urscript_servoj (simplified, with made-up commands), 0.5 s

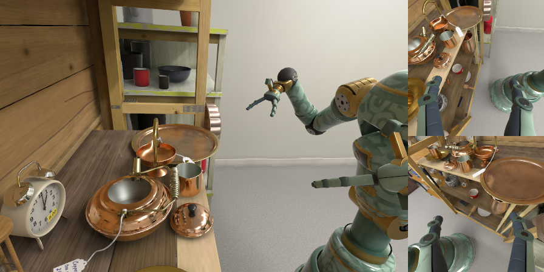R joints -16 45 57 138 96 -87 80, 279 -284 129, 66 48 -58, 54 -84 -8, 83, tips 0 -50 96, 0 49 97. L joints 35 64 0 127 -68 84 -121, 318 172 177, 24 -72 -65, -97 -20 -14, 83, tips 0 50 96, 0 -49 97. Torso joints 400. Camera 564 417 369, -13 -90 -43, -99 12 6
right: servoj([-0.2724, 0.7888, 1.0031, 2.4161, 1.6771, -1.5173, 1.3910])
right: rq_move(0)
right: set_thumb([0.000, -0.050, 0.096])
right: set_index([0.000, 0.049, 0.097])
left: servoj([0.6129, 1.1232, 0.0057, 2.2215, -1.1955, 1.4664, -2.1104])
left: rq_move(0)
left: set_thumb([0.000, 0.050, 0.096])
left: set_index([0.000, -0.049, 0.097])
set_torso([0.400])

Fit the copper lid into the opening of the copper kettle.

right: servoj([-0.2727, 0.7882, 1.0022, 2.4158, 1.6764, -1.5171, 1.3902])
left: servoj([0.7198, 1.0370, -0.2252, 2.2352, -1.5128, 1.3479, -1.8375])
left: rq_move(85)
left: set_thumb([0.000, 0.033, 0.096])
left: set_index([0.000, -0.030, 0.096])
